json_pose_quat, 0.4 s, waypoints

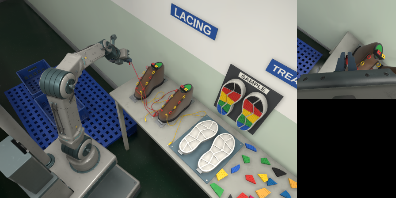R 581 101 189, 65 -12 -75, 38 -81 45, 7. Camera -97 -545 1034, 49 36 -79, 59 -80 0
{"arm": {"position": [0.581, 0.101, 0.189], "rotation": [0.160, 0.898, 0.265, 0.313], "gripper": 0.007}}

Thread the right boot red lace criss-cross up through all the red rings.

{"arm": {"position": [0.581, 0.096, 0.158], "rotation": [0.254, 0.776, 0.517, 0.257], "gripper": 0.000}}
